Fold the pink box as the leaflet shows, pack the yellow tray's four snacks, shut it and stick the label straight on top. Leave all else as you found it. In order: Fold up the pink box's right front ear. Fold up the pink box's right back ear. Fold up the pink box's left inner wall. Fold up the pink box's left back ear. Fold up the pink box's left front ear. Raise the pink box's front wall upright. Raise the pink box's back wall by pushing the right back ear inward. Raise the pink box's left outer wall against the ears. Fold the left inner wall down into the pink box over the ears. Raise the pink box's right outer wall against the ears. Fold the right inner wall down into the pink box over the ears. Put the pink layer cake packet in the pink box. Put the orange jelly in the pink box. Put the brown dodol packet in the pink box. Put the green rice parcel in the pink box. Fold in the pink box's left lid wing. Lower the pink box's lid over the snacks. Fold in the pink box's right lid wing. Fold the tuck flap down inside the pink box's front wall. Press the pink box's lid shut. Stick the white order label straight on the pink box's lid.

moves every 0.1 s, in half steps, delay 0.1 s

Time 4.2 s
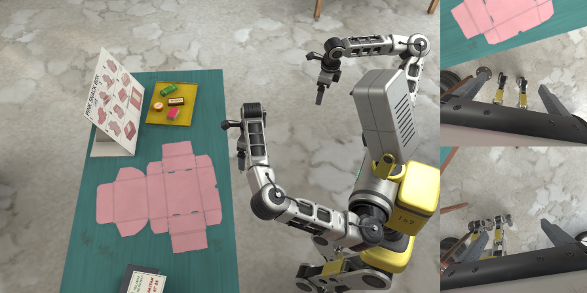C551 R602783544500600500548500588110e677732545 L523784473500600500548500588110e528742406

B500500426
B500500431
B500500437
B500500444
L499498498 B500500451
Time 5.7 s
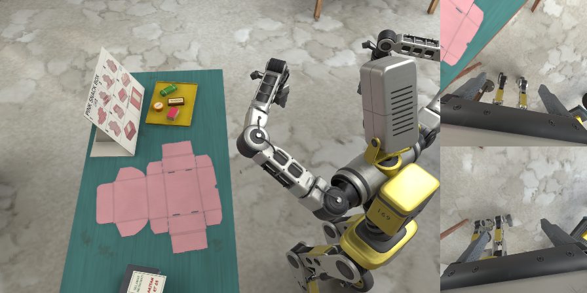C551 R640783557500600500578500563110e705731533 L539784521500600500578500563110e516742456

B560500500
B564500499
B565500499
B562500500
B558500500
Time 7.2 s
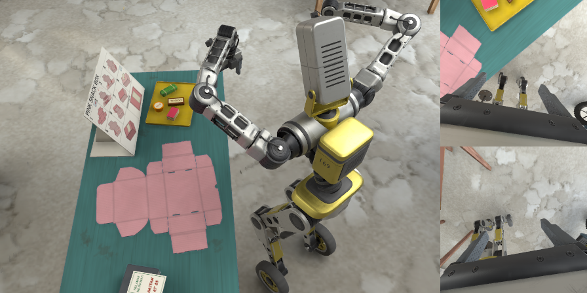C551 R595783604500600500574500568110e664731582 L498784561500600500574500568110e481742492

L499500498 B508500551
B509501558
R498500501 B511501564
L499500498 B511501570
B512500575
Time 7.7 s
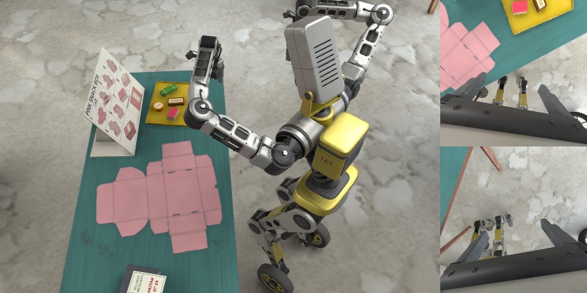C551 R568783605500600500559500581110e636731599 L481784544500600500559500581110e478742471

R499500498 B512501578
B512501580
B512501581
B513501581
L500500500 B513501579
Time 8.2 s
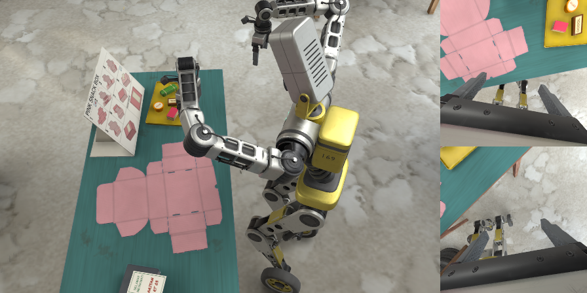C551 R529783597500600500533500595110e596731612 L464783513500600500532500595110e483742442

B512501577
B511501573
B510501568
B509500562
R501500502 B509500555
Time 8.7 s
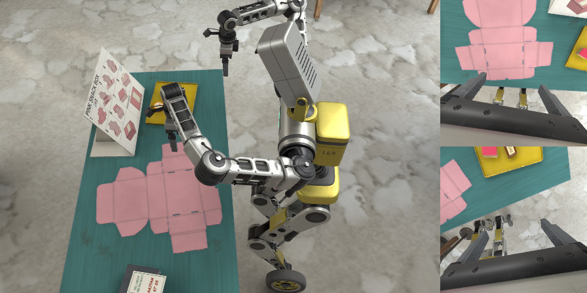C551 R497783580500600500505500600110e558731613 L457784482500600500505500600110e494742419

L501500502 B508500548
B506500539
B504500530
B503500521
R501500502 L499500503 B502500511
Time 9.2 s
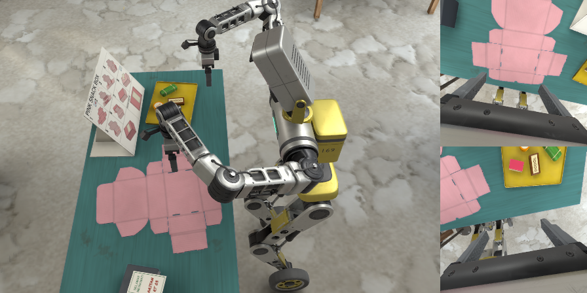C551 R481783567500600500490500599110e539731610 L457784464500600500489500599110e502742409

R501500502 L499500503
hold
hold
hold
hold
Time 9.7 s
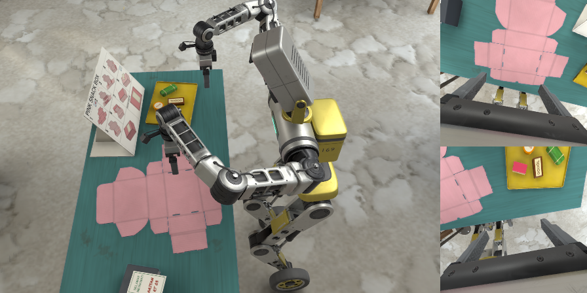C551 R480783567500600500489500599110e538731610 L457784463500600500489500599110e502742409

hold
R500502504500504500500
R500504512498510501500
R501508518496518500500
R502512522494524501500
R502518527493530500500
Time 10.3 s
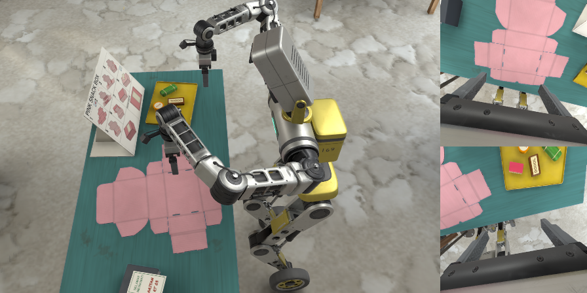C551 R480784570499600497501503600110e540735612 L457784463500600500489500599110e502742409

R502524531492536498500
R502530531490540499500e519540521
R503538528487544498500
R502544522485546495500
R499552514486548492500e503566521
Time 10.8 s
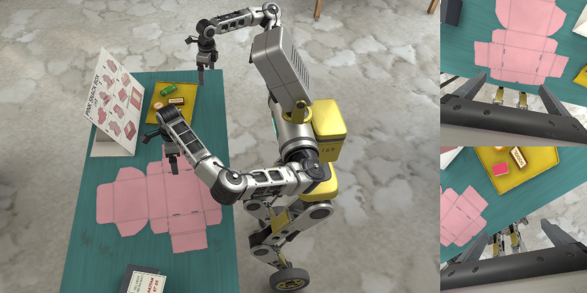C551 R481795578499599485543514589110e545748619 L457784463500600500489500599110e502742409

R498558504487548489500e497570518
R497562490485546486500e490576515
R494564478485544486500e483578510
R490564464488540484500
R488562449490536480500e457574498
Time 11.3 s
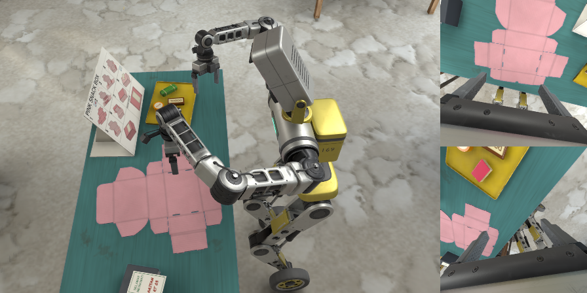C551 R479810574503596473574516565110e541768622 L457784463500600500489500599110e502742409

R485560436493534481500e447566490
R484554426497530483500e439560480
R484546419501524483500e435554476
R488540417504522484500e427538467
R488532417509520488500e427526464
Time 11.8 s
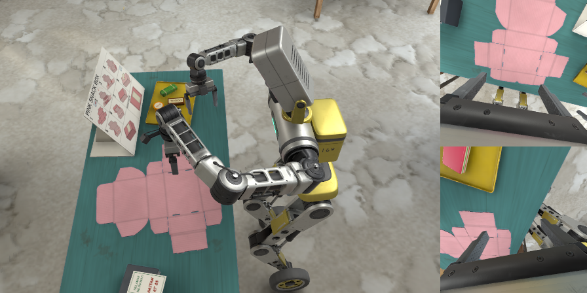C551 R475824554511595470590503543110e524783616 L457784463500600500489500599110e502742409

R489526418514516492500e424514459
R492520423516514495500e427504455
R494516431518514499500e433496454
R496512442520512502500e437486453
R494510450522510506500e441476456
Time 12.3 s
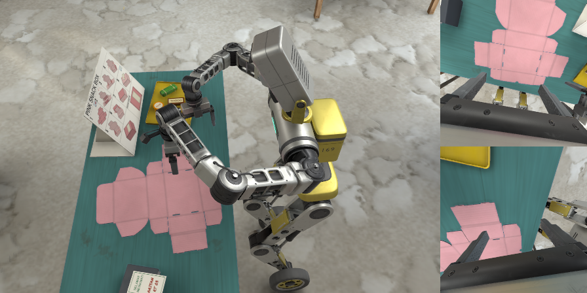C551 R473829534512598484595494530110e505784604 L457783463500600500489500599110e502742409

R494508459521510508500e449474458
R494504466520510509500e458476460
R495502475517510509500e466474467
R493502484515508510500e473476470
R493502488512506509500e478480471
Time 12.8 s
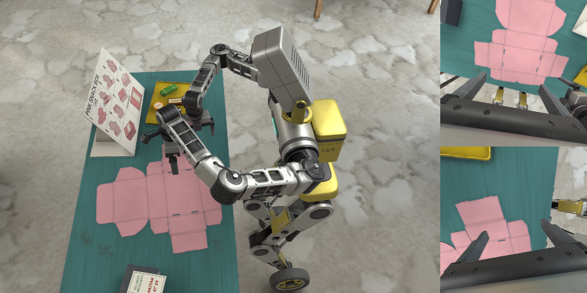C551 R472830526503600501598497521110e494777593 L457784463500600500489500599110e502742409

R495500491511504507500e483484480
R497500495508504505500e488490484
R498500497
hold
hold
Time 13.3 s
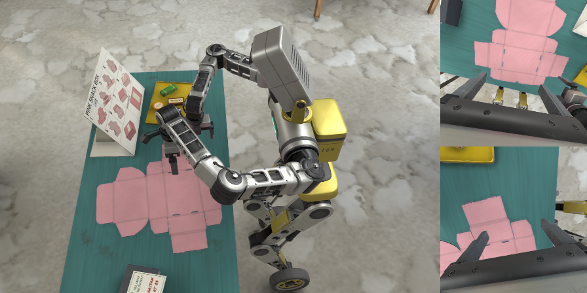C551 R471831525499600507598500518110e491775590 L457784463500600500489500599110e502742409

hold
R500512500500500500460 L503536489500474500500
R500526500500500500460 L507570480500446500497
R500532500500500500460 L508584474500436500500
R500530500498500501460 L508582474500436500500
R500528500498500501460 L511582475500436500500
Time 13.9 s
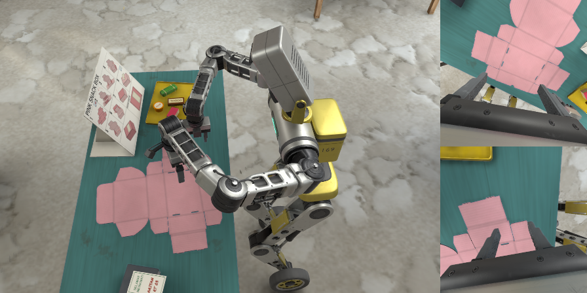C551 R471836525499600507598500518042e492778590 L458798459500600500454500589107e503748402

R500530500500500500479 L510582473500436500497
R500530500 L508582474500436500500e507524477
R500530500 L508582474500436500500
R500528500e499504498 L509582476500436500500
R499528498 L509584476500436500497
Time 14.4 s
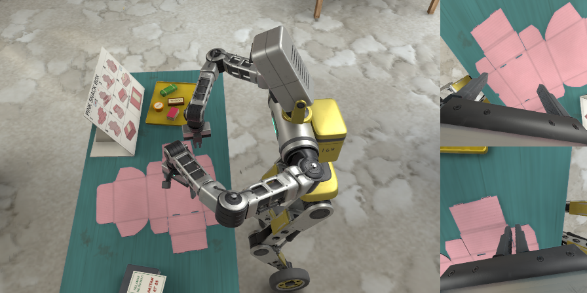C551 R471844525499600506598500518009e492781590 L461820452500600500412500547104e505756396

R500528500 L508590474500436500500
R500530500500500500491 L508596474501438502500
R500530500 L507602477501442502500
R500528500 L507600480500448500500
R500518500 L505564488500468500500e497526502
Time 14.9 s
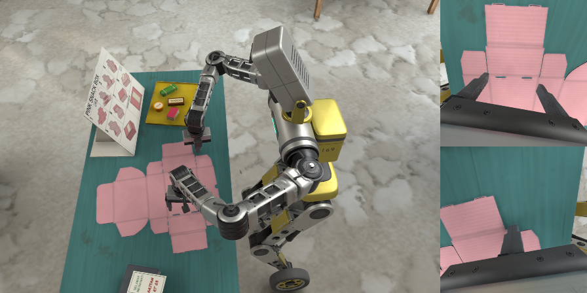C551 R471852525499600507598500518000e492784589 L463846446500600500400500491101e505768393

L501522497e496506505
L500500500
hold
hold
hold
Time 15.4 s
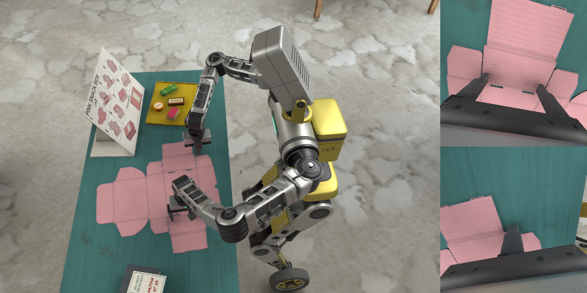C551 R471853525499600507598500518000e492784589 L463851445500600500402500482101e505769393

hold
R499506498 L498512501
R496512498 L497524502
L498528501
R498506497 L497526499
R500506484 L499528498
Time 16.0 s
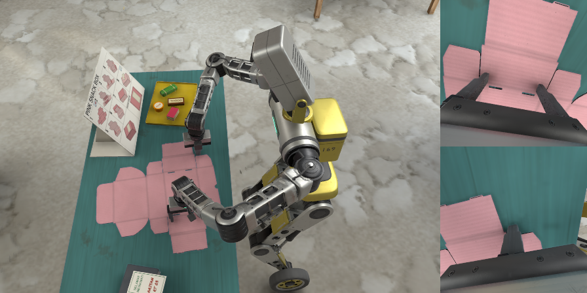C551 R471854524498600507598500518000e491785588 L463853445500600500402500482101e505770394

R503506473
R502502476
R501498478
R500490481
R499480479
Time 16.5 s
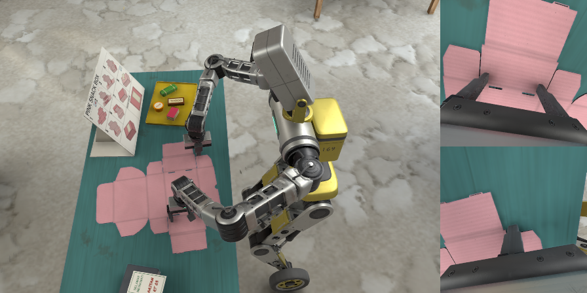C551 R471853523499600509599500517000e490785586 L463853445500600500401500483101e505770394

R498474478
R500470472
R501466467
R503468461
R504474456
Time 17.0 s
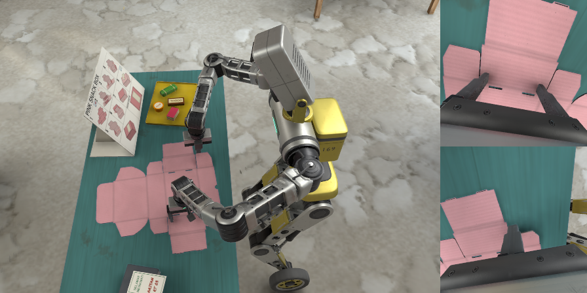C551 R472845519498600508598500517000e488782584 L463853445500600500401500483101e505770394

R505480457 L501528502
R506488455
R506496452
R506502448e481500456
R507508445e481502448
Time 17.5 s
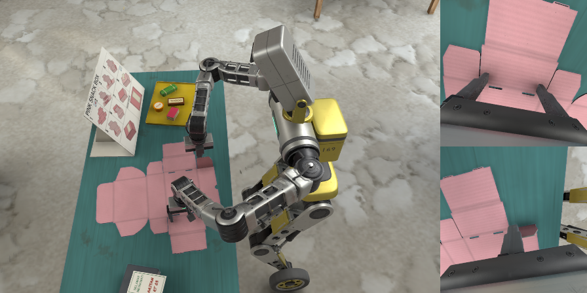C551 R474842506498600507598500518000e484782574 L463853445500600500401500483101e505770394

R506520448e486510453
R506534455
R505544465
R502546476
R499532487
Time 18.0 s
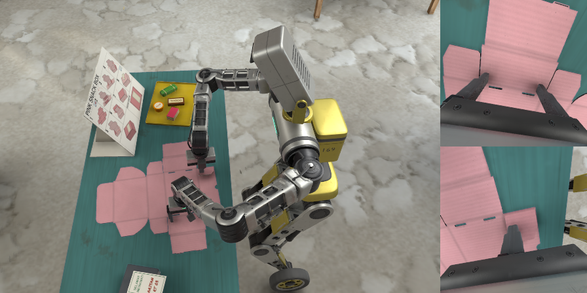C551 R476850496498600507598500518000e482787563 L463853445500600500401500483101e505770394

R495506499
R479468515
R457440533
R435450548
R423478558
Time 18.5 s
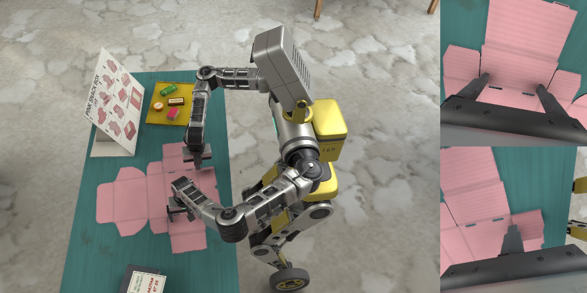C551 R468843501498600506598501518000e482783568 L463853445500600500401500483101e505770394

R424498568e512484544
R433504579
R446508590
R456510594
R459512596
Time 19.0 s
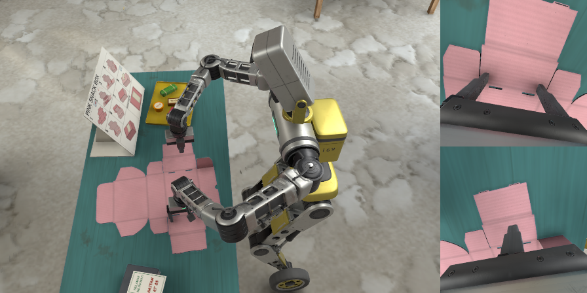C551 R452843523499600506598500518000e487780582 L463853445500600500401500483101e505770394

R463518594
R468540584e525504539
R477560567
R488546538
hold
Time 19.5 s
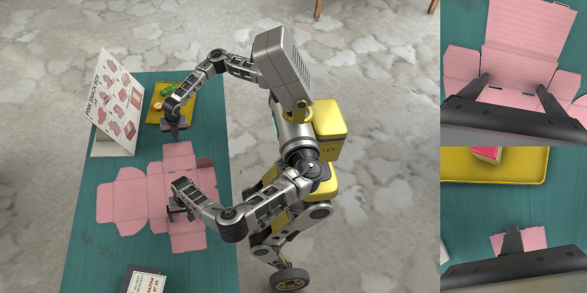C551 R445853543499600506598500518000e493783591 L463853445500600500401500483101e505770394

hold
hold
R497502499
hold
R497504499
R495504499
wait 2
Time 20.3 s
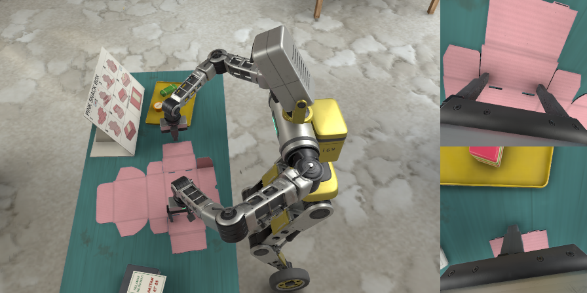C551 R445853543499600507598500518000e493783591 L463853445500600500401500483101e505770394

hold
R501510497
R505518492500502500500
R506514483
R504508472
R504504472
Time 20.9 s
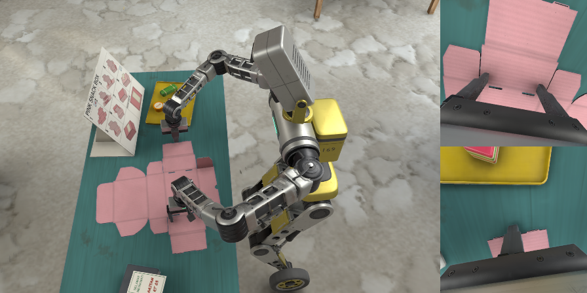C551 R446854541498600508599501516000e492784590 L463853445500600500401500483101e505770394

R502498480
R502490480
R504480479
R504472475
R505470469
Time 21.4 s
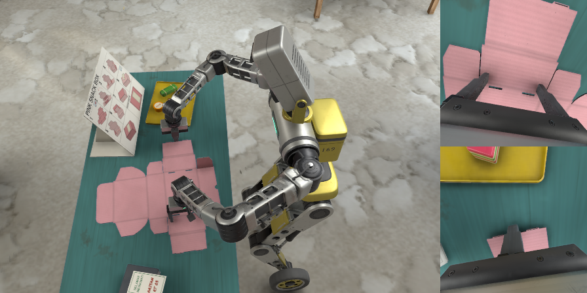C551 R446850541498600509599501516000e492782590 L463853445500600499401500483101e505770394

R505466462
R502466476
R503468470
R504472463e487484482
R504480456e482484474
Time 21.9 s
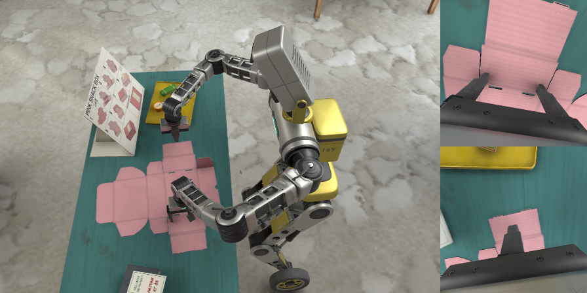C551 R448841531498600507599501517000e489779586 L463853445500600500401500483101e505770394

R507490449
R506498440
R508506435
R509522437
R507536442
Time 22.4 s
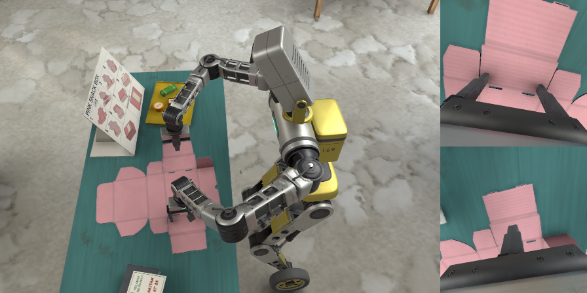C551 R451841515498600507599501517000e484780576 L463853445500600500401500483101e505770394

R505548453
R501552467
R500536484
R496510498
R484476521
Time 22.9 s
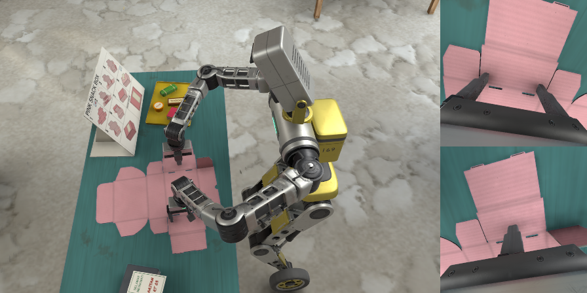C551 R452850508498600507599500517000e482785569 L463853445500600500401500483101e505770394

R468456536
R442466523e496476498
R418490502e486486462
R410508493e484498442
R413520498e487506438
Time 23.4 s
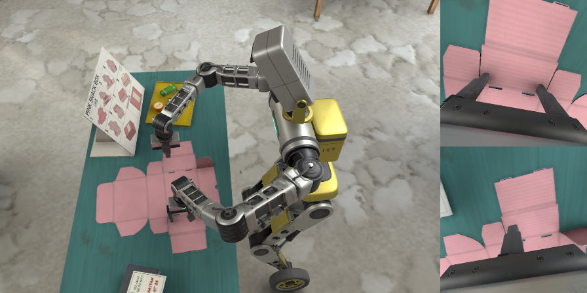C551 R436844512499600507599500517000e481781564 L463853445500600500401500483101e505770394

R430540516
R453558530
R475544524
R488518507
hold
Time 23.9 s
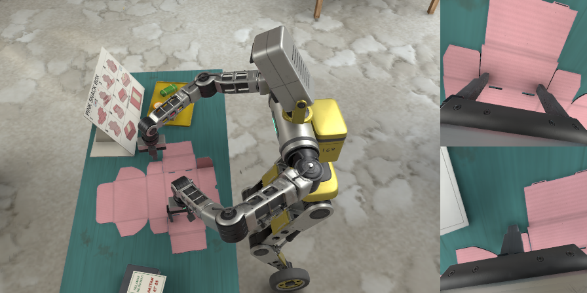C551 R425853517499600507599500517000e480785558 L463853445500600500401500483101e505770394

hold
R499512498
R497520495
R498516489
R499510482
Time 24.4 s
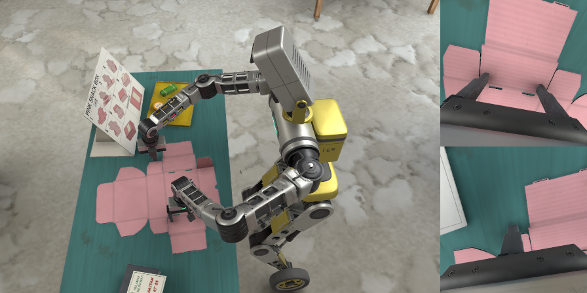C551 R425854516498600507599500516000e480786557 L463853445500600500401500483101e505770394

R500510477
R501508474
R501506478
R502500480
R504492479
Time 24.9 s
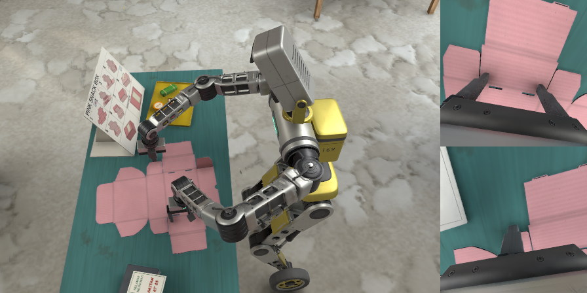C551 R424854515498600509599501516000e480786555 L463853445500600499401500483101e505770394

R504484479
R506476475
R507472473
R507470465
R509470460
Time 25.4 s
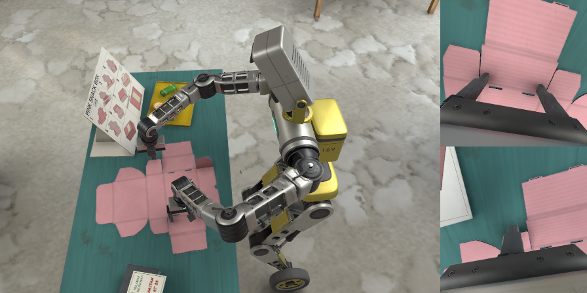C551 R425847513497600509599501516000e479783555 L463853444500600499402500482101e505770394

R509474453
R509482453
R507490454
R506498452e497490464
R506504448
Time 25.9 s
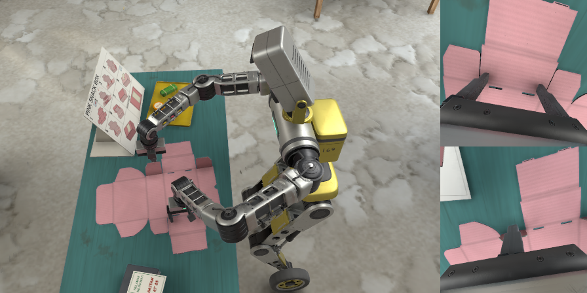C551 R427842501498600507599501517000e479780548 L463853444500600500402500482101e505770394

R506510443
R506522448
R506534452
R504546463
R502548476
